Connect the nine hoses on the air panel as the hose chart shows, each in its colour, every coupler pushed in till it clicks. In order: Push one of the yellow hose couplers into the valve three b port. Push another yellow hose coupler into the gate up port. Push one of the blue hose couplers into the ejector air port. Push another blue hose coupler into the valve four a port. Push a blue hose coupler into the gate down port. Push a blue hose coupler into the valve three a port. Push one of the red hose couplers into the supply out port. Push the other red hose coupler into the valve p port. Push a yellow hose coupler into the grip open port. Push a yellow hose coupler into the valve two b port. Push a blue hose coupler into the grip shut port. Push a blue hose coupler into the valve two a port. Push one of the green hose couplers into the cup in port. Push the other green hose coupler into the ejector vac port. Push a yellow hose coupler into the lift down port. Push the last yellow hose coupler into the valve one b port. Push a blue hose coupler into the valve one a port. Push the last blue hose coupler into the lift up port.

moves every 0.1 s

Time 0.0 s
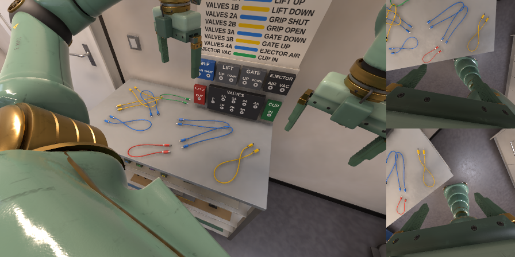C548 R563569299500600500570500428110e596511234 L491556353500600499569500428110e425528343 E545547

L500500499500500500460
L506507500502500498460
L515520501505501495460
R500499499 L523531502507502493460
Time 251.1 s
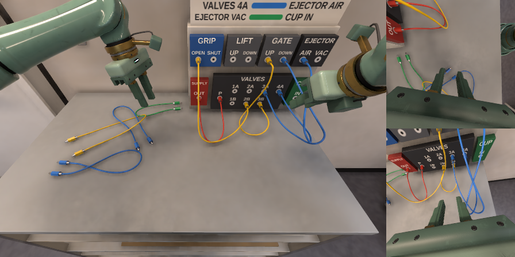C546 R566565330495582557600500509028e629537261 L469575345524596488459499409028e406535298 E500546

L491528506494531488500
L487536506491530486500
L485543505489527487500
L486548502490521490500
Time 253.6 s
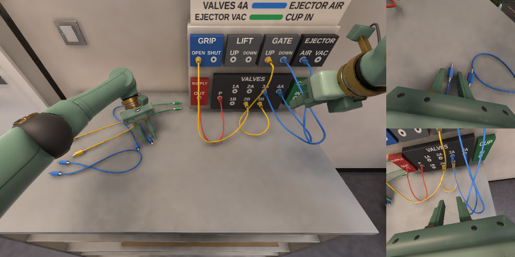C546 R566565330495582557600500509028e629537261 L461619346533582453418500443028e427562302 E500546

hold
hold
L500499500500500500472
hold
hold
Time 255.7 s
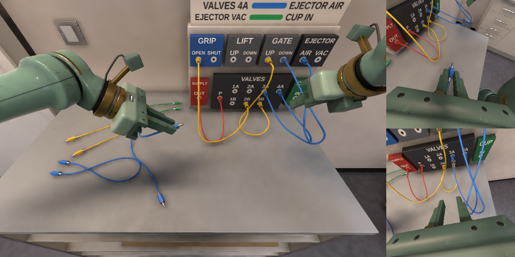C546 R566565330495582557600500509028e629537261 L489569317572566522528501404013e383550282 E500546

L509447506503471490500
L508445507504471491500
L506444508506471491500
L503442510506471492500
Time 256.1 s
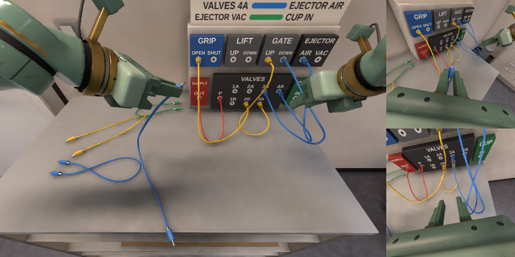C546 R566565330495582557600500509028e629537261 L492545320563554556566501425013e386536285 E500546

L499441512506472493500
L494441514506473494500
L490442515506475496500
L486444517506477497500
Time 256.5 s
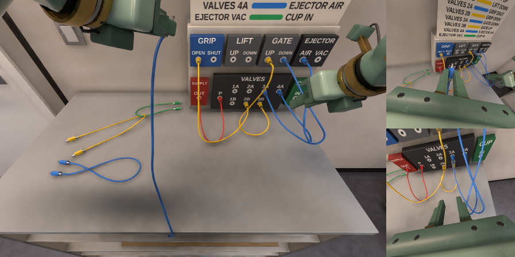C546 R566565330495582557600500509028e629537261 L489520327539543581590500456013e396515287 E500546

L484445518505479498500
L482446518504481499500
L482446518505481499500
L483448518505481499500
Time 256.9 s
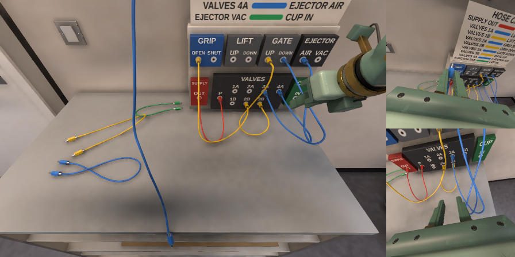C546 R566565330495582557600500509028e629537261 L483499335517537591598500481013e404499283 E500546

L484452516504483499500
L485459513504485500500
L487465511504487500500
L491476508502491500500
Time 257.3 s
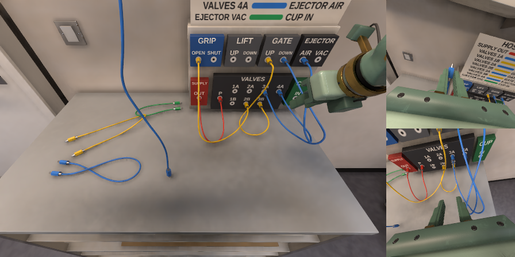C546 R566565330495582557600500509028e629537261 L476478342494532595600500506013e412489279 E500546

L496489503
hold
L499500500501500500500
L500500500
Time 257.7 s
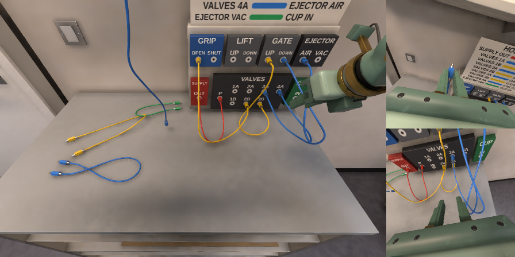C546 R566565330495582557600500509028e629537261 L475477342492531595600500508013e414488278 E500546

hold
hold
hold
hold
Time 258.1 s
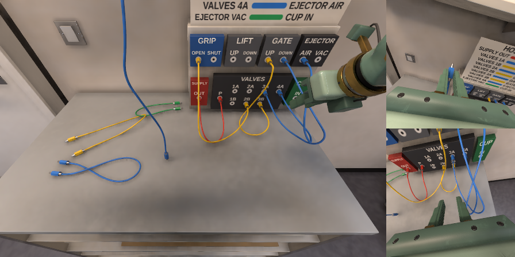C546 R566565330495582557600500509028e629537261 L476477342492531595600500508013e414488278 E500546

hold
hold
hold
hold
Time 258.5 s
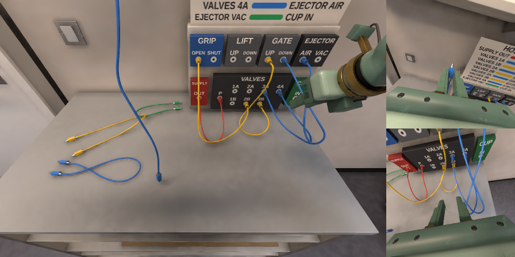C546 R566565330495582557600500509028e629537261 L476477342492531595600500508013e414488278 E500546

hold
hold
hold
hold
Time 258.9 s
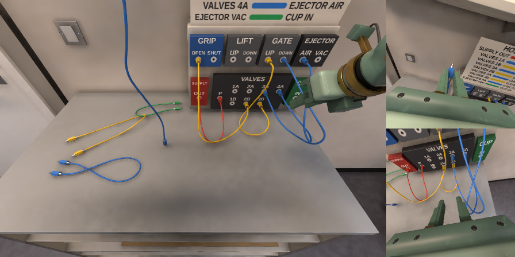C546 R566565330495582557600500509028e629537261 L476477342492531595600500508013e414488278 E500546

hold
hold
hold
hold
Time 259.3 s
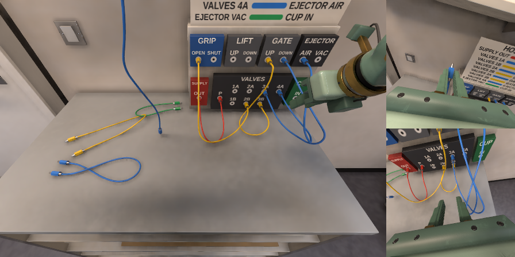C546 R566565330495582557600500509028e629537261 L476477342492531595600500508013e414488278 E500546

hold
hold
hold
hold
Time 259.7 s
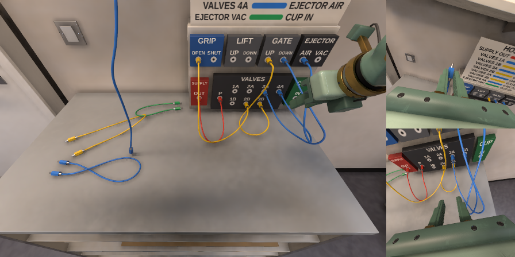C546 R566565330495582557600500509028e629537261 L476477342492531595600500508013e414488278 E500546

hold
hold
hold
hold
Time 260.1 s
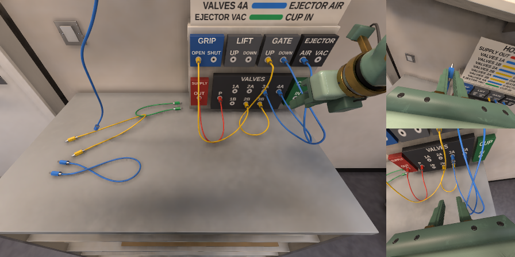C546 R566565330495582557600500509028e629537261 L476477342492531595600500508013e414488278 E500546

hold
hold
hold
hold
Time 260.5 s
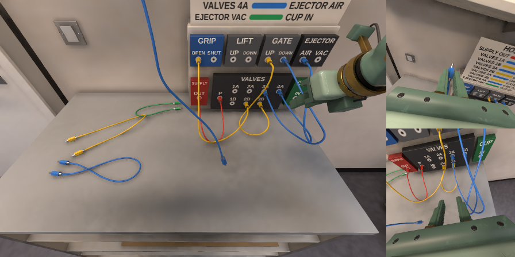C546 R566565330495582557600500509028e629537261 L476477342492531595600500508013e414488278 E500546

hold
hold
hold
hold
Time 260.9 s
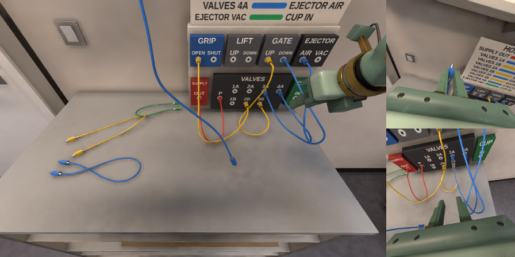C546 R566565330495582557600500509028e629537261 L476477342492531595600500508013e414488278 E500546

hold
hold
hold
hold
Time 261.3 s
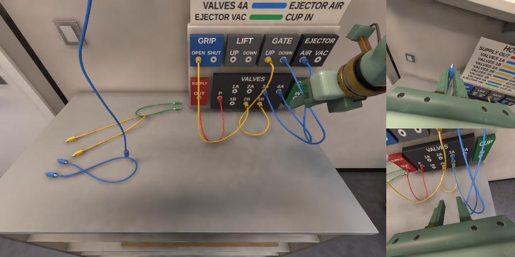C546 R566565330495582557600500509028e629537261 L476477342492531595600500508013e414488278 E500546

hold
hold
hold
hold
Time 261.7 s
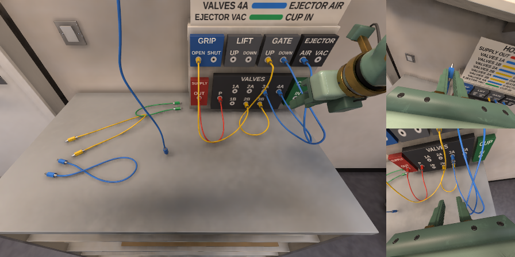C546 R566565330495582557600500509028e629537261 L476477342492531595600500508013e414488278 E500546

hold
hold
hold
hold
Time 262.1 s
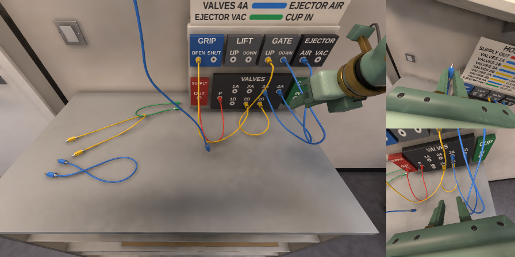C546 R566565330495582557600500509028e629537261 L476477342492531595600500508013e414488278 E500546

hold
hold
hold
hold
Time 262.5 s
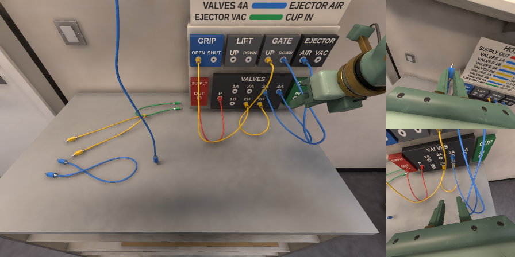C546 R566565330495582557600500509028e629537261 L476477342492531595600500508013e414488278 E500546

hold
hold
hold
hold
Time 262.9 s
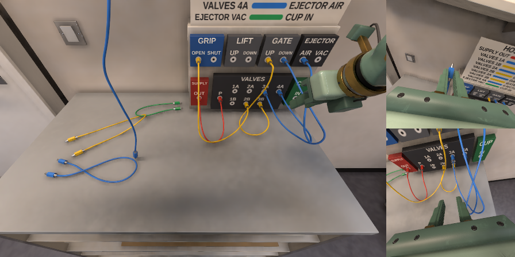C546 R566565330495582557600500509028e629537261 L476477342492531595600500508013e414488278 E500546

hold
hold
hold
hold
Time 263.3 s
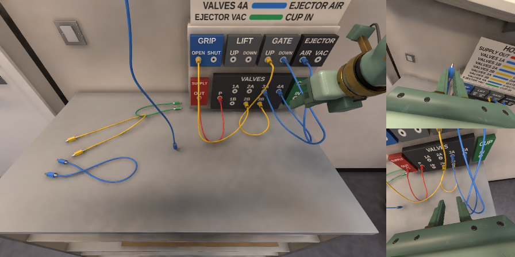C546 R566565330495582557600500509028e629537261 L476477342492531595600500508013e414488278 E500546

hold
hold
hold
hold
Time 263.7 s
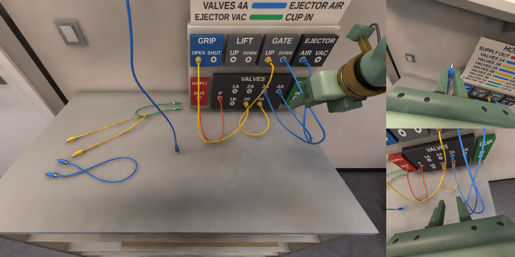C546 R566565330495582557600500509028e629537261 L476477342492531595600500508013e414488278 E500546

hold
hold
hold
hold
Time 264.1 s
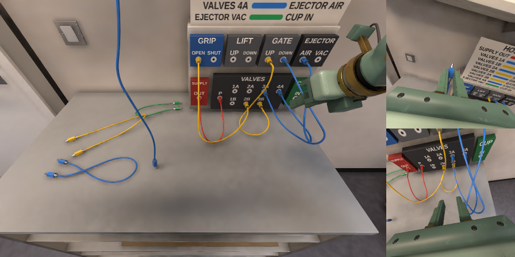C546 R566565330495582557600500509028e629537261 L476477342492531595600500508013e414488278 E500546

hold
hold
hold
hold
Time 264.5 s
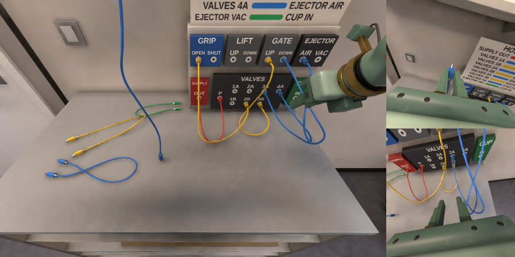C546 R566565330495582557600500509028e629537261 L476477342492531595600500508013e414488278 E500546

hold
hold
hold
hold
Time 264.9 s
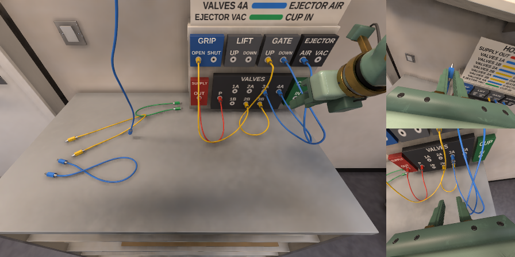C546 R566565330495582557600500509028e629537261 L476477342492531595600500508013e414488278 E500546

hold
hold
hold
hold
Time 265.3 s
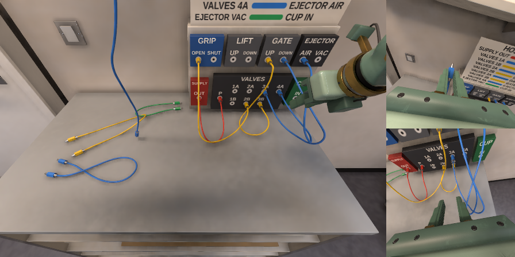C546 R566565330495582557600500509028e629537261 L476477342492531595600500508013e414488278 E500546

hold
hold
hold
hold
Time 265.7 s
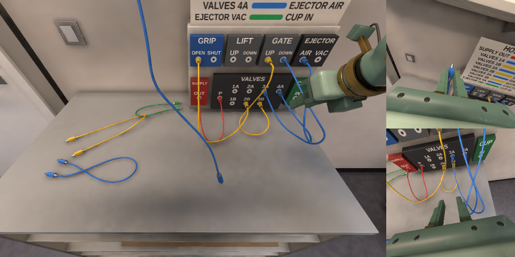C546 R566565330495582557600500509028e629537261 L476477342492531595600500508013e414488278 E500546

hold
hold
hold
hold
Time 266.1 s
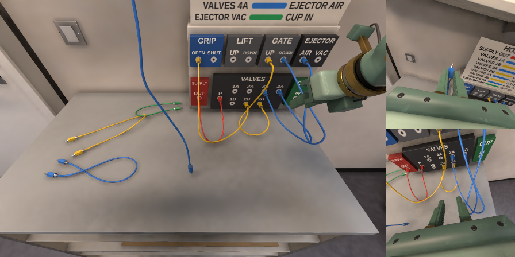C546 R566565330495582557600500509028e629537261 L476477342492531595600500508013e414488278 E500546

B499501500
B495508500
B488518499
B481526499
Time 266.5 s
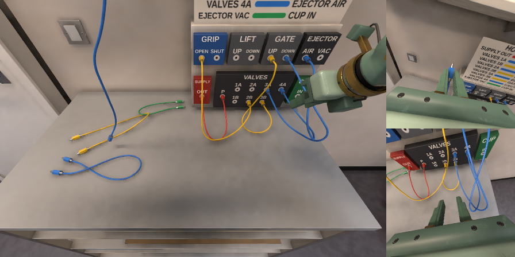C546 R566565330494582557600500509028e630536262 L476477342492531595600500508013e415488279 E500546

B477532499
B476533498
B479530498
B484524499
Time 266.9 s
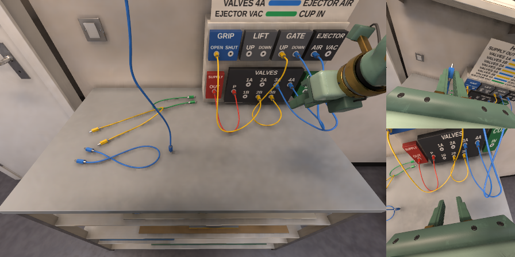C546 R566565330495582557600500509028e630537261 L476477342493531595600500508013e414488279 E500546

B490514500
hold
hold
hold
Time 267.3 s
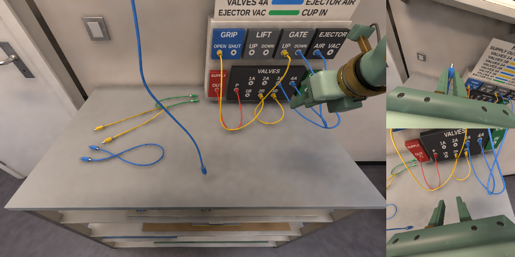C546 R566565330495582557600500509028e629537261 L476477342492531595600500508013e413488278 E500546

hold
hold
hold
hold
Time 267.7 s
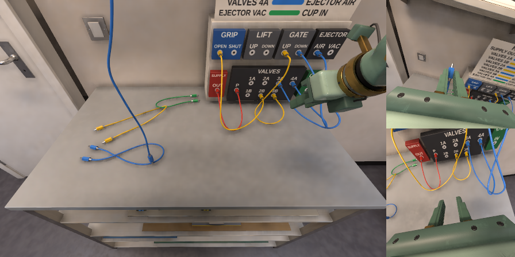C546 R566565330495582557600500509028e629537261 L476477342492531595600500508013e414488278 E500546

hold
hold
hold
hold
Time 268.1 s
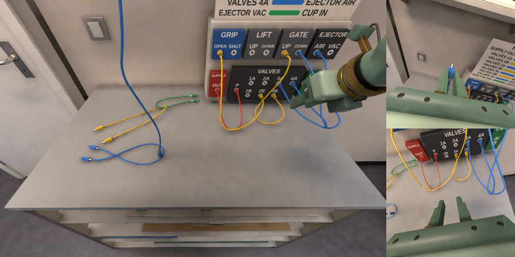C546 R566565330495582557600500509028e629537261 L476477342492531595600500508013e414488278 E500546

hold
L508499513500502500500
L517499528500503500500
L521500534500503500500
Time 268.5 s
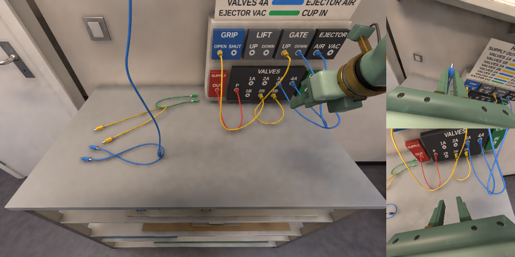C546 R566565330495582557600500509028e629537261 L480477350495532595600500505013e418490282 E500546

L521499533501504500500
L518498528501504500500
L514499523501503500500
L511499518501503500500
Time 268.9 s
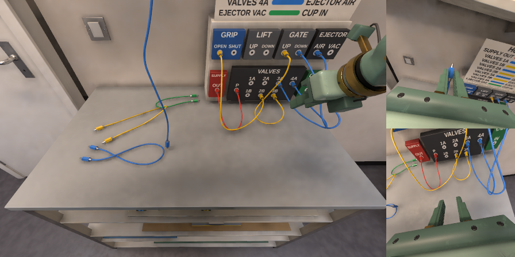C546 R566565330495582557600500509028e629537261 L487477361499532595600500501013e427493288 E500546

L509499513
L505502506
L501504501
L499504499
